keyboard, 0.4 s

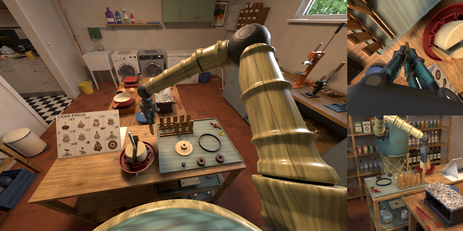R -157 537 577, 0 100 0, -75 0 -66, 8. Base. Head -8 40. Camera 742, 0 64 77, 100 0 0

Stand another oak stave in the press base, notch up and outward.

> a80 r15 s32 e31 x8
